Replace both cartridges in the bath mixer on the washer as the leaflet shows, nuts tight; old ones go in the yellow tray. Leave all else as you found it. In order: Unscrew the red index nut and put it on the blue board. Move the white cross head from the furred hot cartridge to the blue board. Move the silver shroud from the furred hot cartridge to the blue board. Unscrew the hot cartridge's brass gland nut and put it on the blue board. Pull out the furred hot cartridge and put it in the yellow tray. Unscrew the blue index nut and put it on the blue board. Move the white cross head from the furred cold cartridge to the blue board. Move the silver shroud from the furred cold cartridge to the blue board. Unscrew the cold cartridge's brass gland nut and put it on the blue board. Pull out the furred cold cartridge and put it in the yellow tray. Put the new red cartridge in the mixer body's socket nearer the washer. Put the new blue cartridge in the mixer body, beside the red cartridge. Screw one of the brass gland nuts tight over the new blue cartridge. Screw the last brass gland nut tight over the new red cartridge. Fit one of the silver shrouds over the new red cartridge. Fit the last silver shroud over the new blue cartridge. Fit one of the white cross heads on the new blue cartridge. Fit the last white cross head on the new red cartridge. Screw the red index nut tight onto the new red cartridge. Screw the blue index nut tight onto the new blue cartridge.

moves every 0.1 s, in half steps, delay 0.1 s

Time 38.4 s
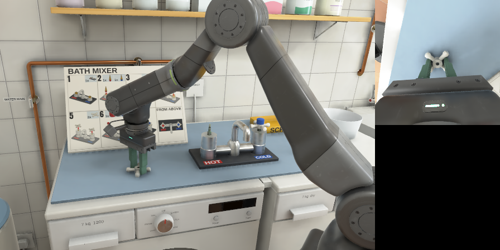C521 R465615449500600500425500566032e524503400

R504500501500500500520
hold
hold
hold
hold
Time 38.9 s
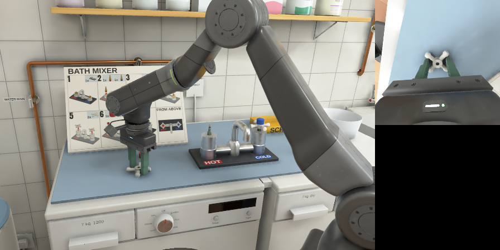C521 R466615449500600500425500566052e524503401

hold
R501486498
R501464498
R513446504500512500518
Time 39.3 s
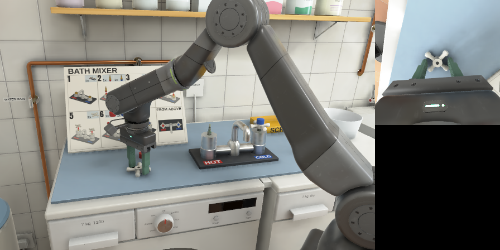C521 R466612449500600500425500566052e525502400

R535440514500528500500
R557440525500542500500
R572438531500550500500
R579438535500556500500
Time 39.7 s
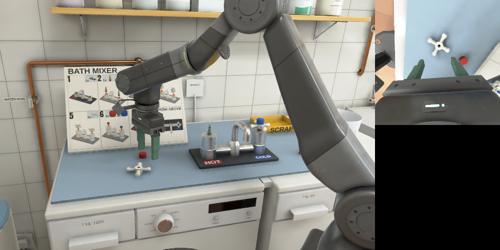C521 R477599454500600500447500585070e536494399

R583442536500560500500
R584446535500564500500
R586448535501566498500
R587452538501564498500
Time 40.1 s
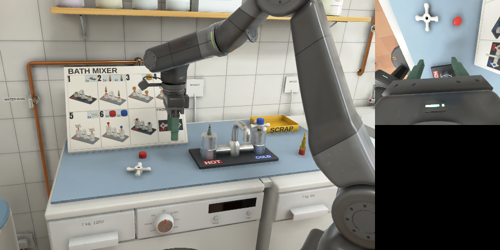C521 R495586462500600500494500600070e549487398

R589456538500564500500
R586464535500562500500
R582474534501558498500
R565492527501552498500
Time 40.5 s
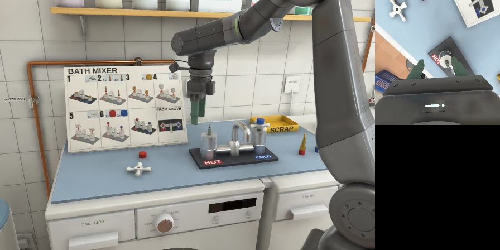C521 R514579471500600500540501591070e559484398

R541512516501544498500
R521518508501532498500
R508510502
hold
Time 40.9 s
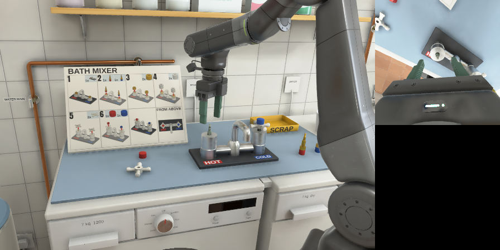C521 R520581473500600500561500579070e561484400

hold
hold
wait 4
R499522496
R499548496
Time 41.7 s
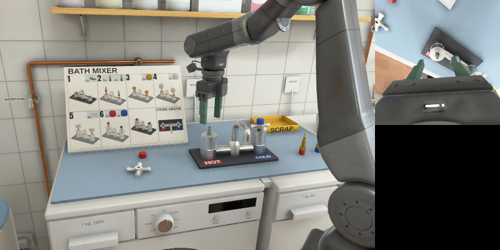C521 R520583473500600500561500579070e560484400

R501562498
R502562499
R502554499
R501540498
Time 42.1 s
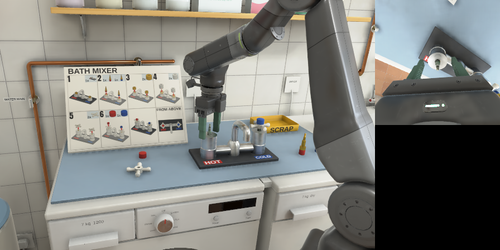C521 R520597473500600500561500579070e556487405

R501522498
hold
hold
R501498498502502501460
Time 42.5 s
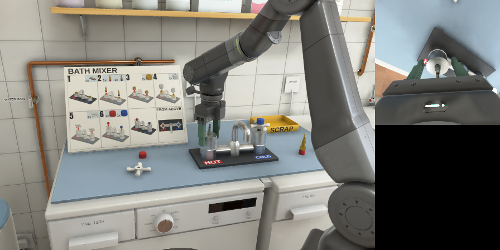C521 R520600473500600500561500579070e555488406

R501498498500500500460
R501498496500500500460
hold
R502498499500500500460
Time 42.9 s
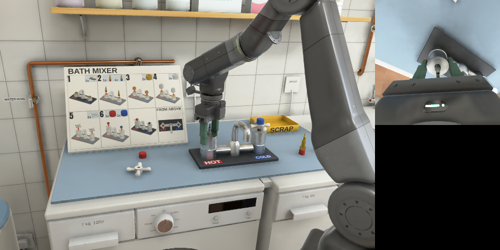C521 R520600473500600500561500579050e555488406

R502498499500500500490
R501498498500500500490
R501498498500500500490
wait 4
R501478498
R501458498
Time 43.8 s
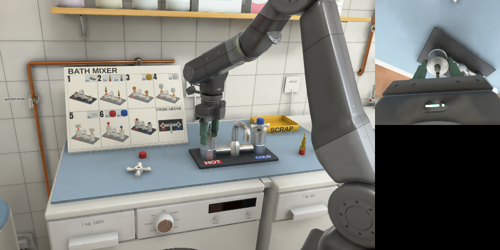C521 R520599473500600500561500579050e556488405

R501448496
R501446496
R501446498
R502446501
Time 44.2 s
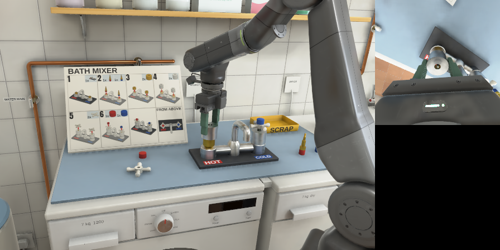C521 R520588473500600500561500579050e559485401

R502448499
R499450498
R479462502500498500500
R456480508500494500500
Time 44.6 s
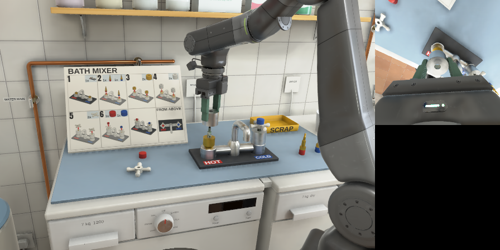C521 R519577473500600500561500579050e561484399

R430508511500492500500
R415534515500494500500
R412554516501494502500
R421566515501492502500
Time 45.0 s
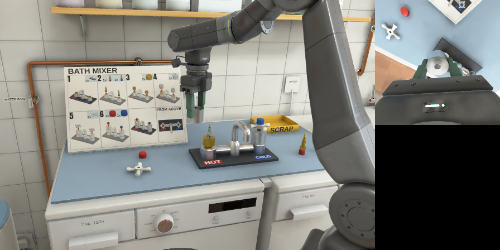C521 R503581476501600500557500582050e549490406

R435576510501490502500
R445584509500492500500
R463584506500494500500
R480578503501494502500
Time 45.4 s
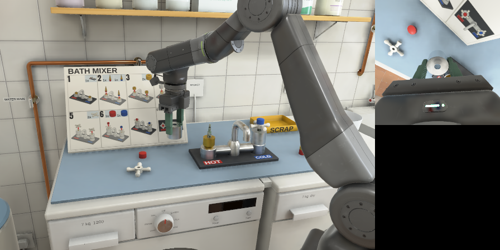C521 R489599479501600500552500585050e537500413

R492560500501496502500
R499540498
R501520498
R502504499
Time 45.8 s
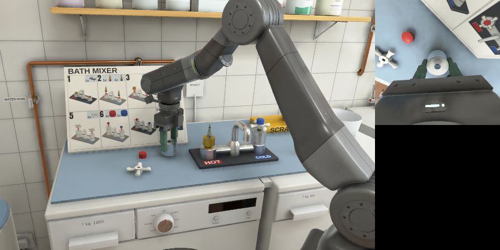C521 R487611479500600500550500587050e534504416

hold
hold
R501498498500500500520
hold
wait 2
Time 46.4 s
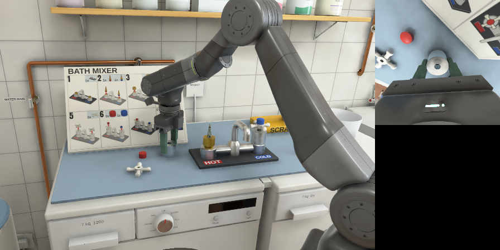C521 R487611479500600500550500587051e534504416

hold
hold
R502494499
R502470499
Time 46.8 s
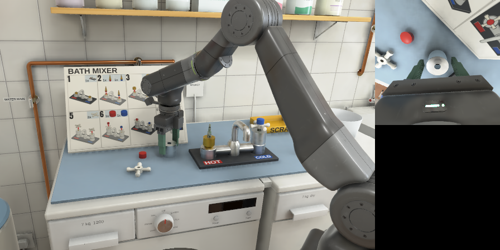C521 R487611479500600500550500587070e534504416

R502442499500500500488
R507418498500502500500
R518406495500504500500
R540410491500506500500
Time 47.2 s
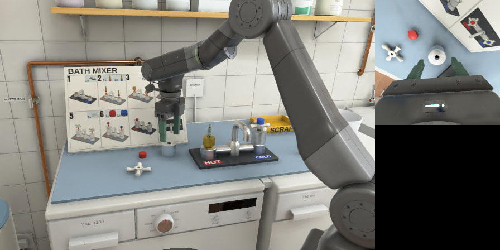C521 R489595479500600500551500586060e540498411

R562422487500508500500
R580440483500508500500
R591460480500508500500
R588478482500508500500
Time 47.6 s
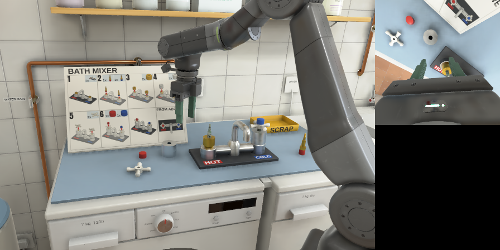C521 R505581476499600500556500583058e553488404

R580490483499508498500
R560500486499508498500
R543506489500506500500
R523504494
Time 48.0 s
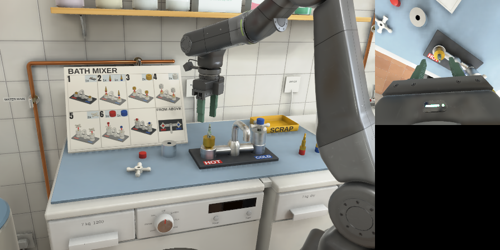C521 R519581473499600500561500579058e561484400

R507500498
hold
hold
R501524498
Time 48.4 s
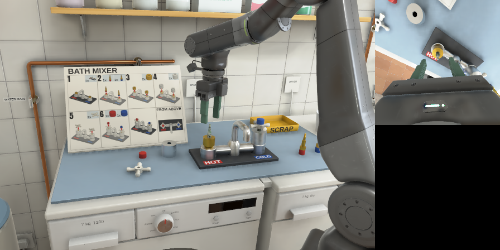C521 R520581473500600500561500579058e561484400

R501550498
R501562498
R501560498
R503552497
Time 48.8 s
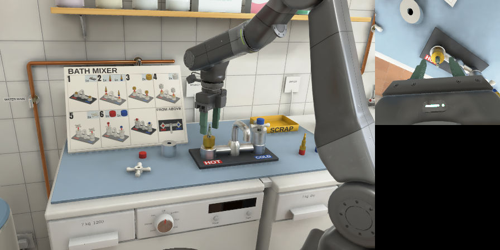C521 R520594473500600500561500579058e557486404

R502540499
R502522499
hold
hold
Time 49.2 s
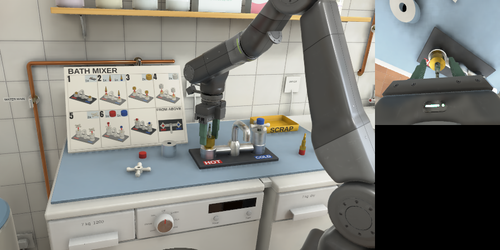C521 R520600473500600500561500579058e556488406

R501498498500500500460
R501498498500500500460
R501498498500500500460
R501498498500500500460
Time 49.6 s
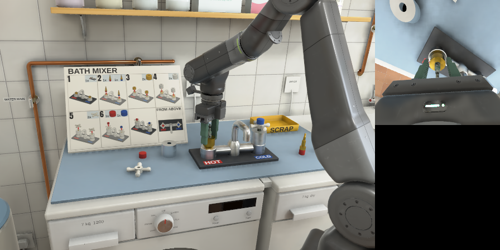C521 R520600473500600500561500579039e556488406

R501498498500500500490
R501498498500500500490
R501498498500500500490
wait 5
R501498498500458500500
R501498498500414500500
R501498498500400500500
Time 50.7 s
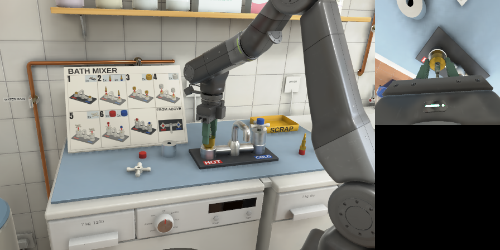C521 R520599473500600500533500595039e556488406

R501498498500398500500
R501498498500398500500
R501498498500398500500
R501498498500398500500
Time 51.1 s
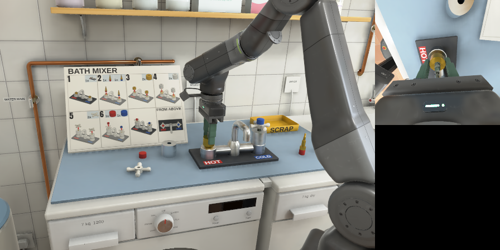C521 R520599473500600500456500590039e555488406

R501498498500398500500
R501498498500398500500
R501498498500400500500
R501500498500400500500
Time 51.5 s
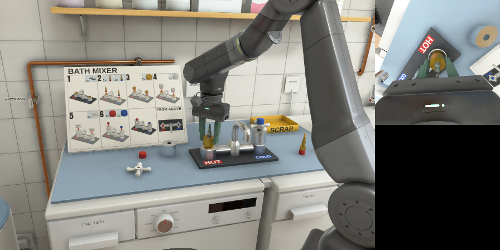C521 R520599473500600500406500533039e555488406

R501500498500398500500
R501500498500398500500
R501500498500398500500
R501500498500398500500
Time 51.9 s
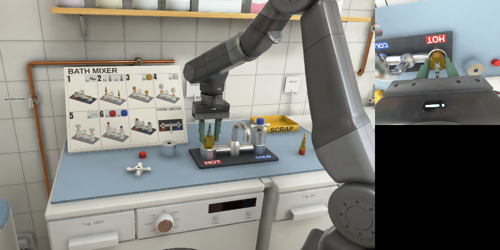C521 R520599473500600500410500457039e556488406

R501500498500398500500
R501500498500398500500
R501500498500400500500
R501500498500400500500
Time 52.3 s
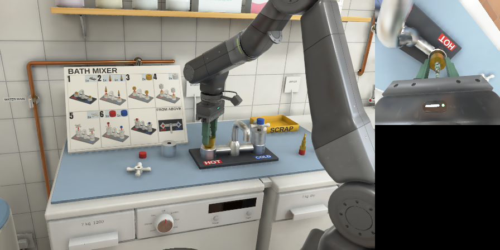C521 R520599473500600500466500406039e556488406

R501500498500398500500
R501500498500398500500
R501500498500398500500
R501500498500398500500
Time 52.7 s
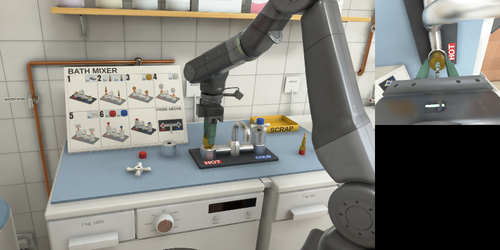C521 R520599473500600500542500409039e556488406

R501500498500398500500
R501500498500398500500
R501500498500398500500
R501500498500398500500
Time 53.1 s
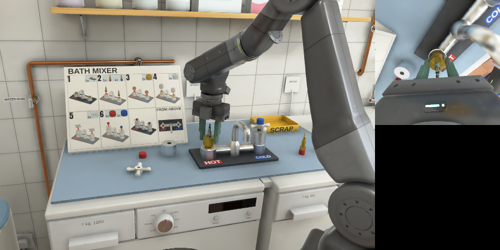C521 R520599473500600500594500466039e556488406

R501500498501400498500
R501500498501400498500
R501500498500406500511
R501500498500440500500
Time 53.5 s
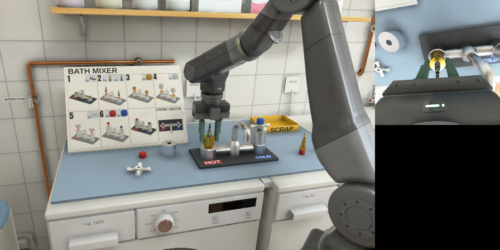C521 R520599473500600500592500539039e556488406

hold
hold
hold
hold
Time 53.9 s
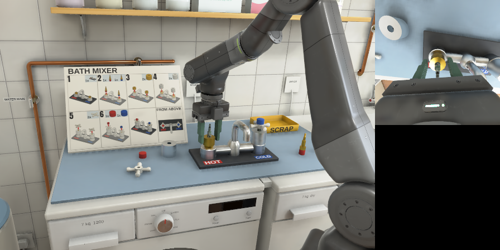C521 R520599473500600500588500547050e556488406

R501498498500508500500
R501498498500542500500
R502500499500580500500
R502500499500596500500
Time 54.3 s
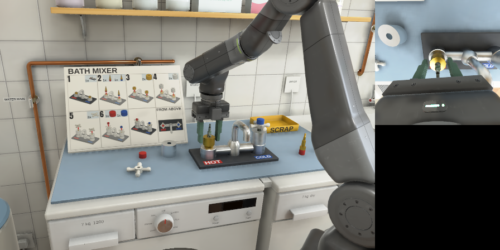C521 R520600473500600500599500517050e556488406

R501498498501600498500
R501498496501600498500
R501498496500600500500
R501498498502600501500
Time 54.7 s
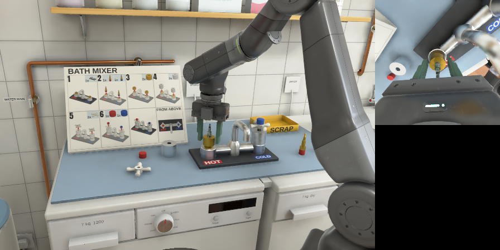C521 R520600473500600500583500444050e555488406

R501498498502600501500
R501498498500598500500
R502498499500598500500
R502500499500600500500
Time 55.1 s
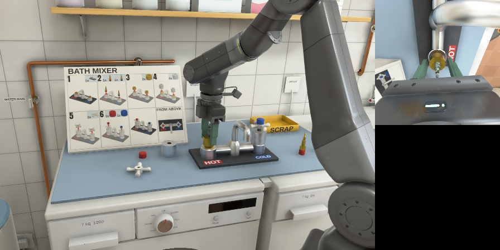C521 R520599473500600500521500402050e556488406

R501498498500600500500
R501498498500600500500
R501498498500600500500
R501498498500600500500
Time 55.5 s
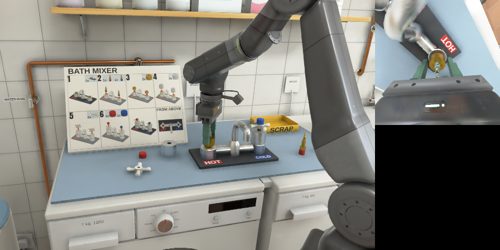C521 R520599473500600500447500415050e555488406

R501500498500598500500
R502500499502598501500
R502498499502600501500
R501498496500600500500
